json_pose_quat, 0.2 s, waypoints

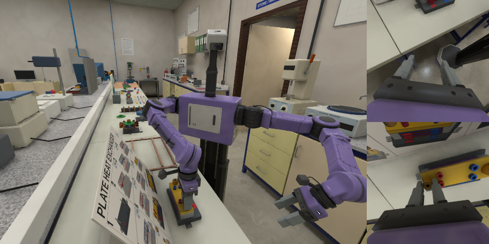R 520 106 1013, 0 0 -100, -71 -70 0, 24. L 412 415 1032, 11 -67 -74, -99 -15 -1, 67. Base. Camera 957 326 1505, -83 -45 -33, -49 87 2
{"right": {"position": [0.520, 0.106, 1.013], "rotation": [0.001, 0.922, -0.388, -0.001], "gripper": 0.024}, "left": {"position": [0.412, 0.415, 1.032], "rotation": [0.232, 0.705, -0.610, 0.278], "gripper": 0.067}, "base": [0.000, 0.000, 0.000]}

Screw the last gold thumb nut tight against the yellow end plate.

{"right": {"position": [0.520, 0.105, 1.013], "rotation": [0.000, 0.742, -0.670, -0.001], "gripper": 0.019}, "left": {"position": [0.413, 0.415, 1.031]}}
